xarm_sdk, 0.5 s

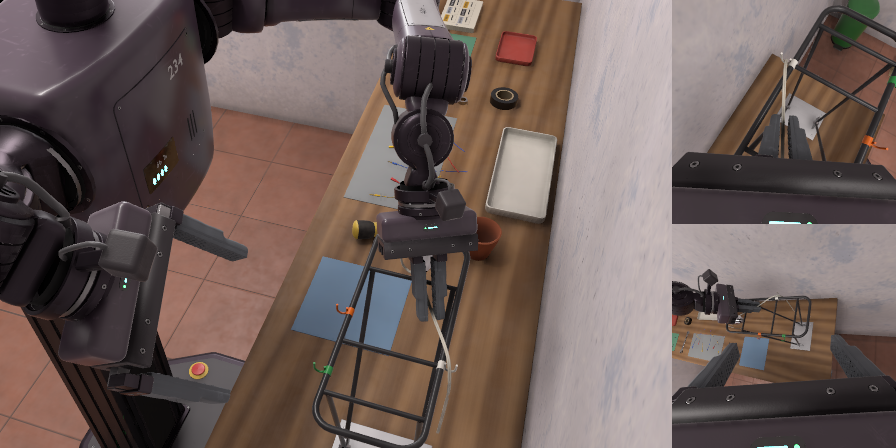R 329 -257 492, 54 42 -73, 23 -91 -34, 110. L 474 -35 281, 25 -51 -82, -90 -44 0, 9. Camera 522 -532 948, -22 65 -73, 95 32 0
right.set_servo_cartesian([328.9, -256.6, 492.4, -154.9, -36.1, -1.0])
right.set_gripper_position(850)
left.set_servo_cartesian([474.3, -35.1, 281.5, -180.0, -34.7, -64.0])
left.set_gripper_position(71)

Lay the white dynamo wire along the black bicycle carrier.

right.set_servo_cartesian([329.6, -257.2, 492.1, -154.9, -36.1, -0.9])
left.set_servo_cartesian([469.9, -26.7, 292.5, -180.0, -34.7, -64.0])
left.set_gripper_position(0)
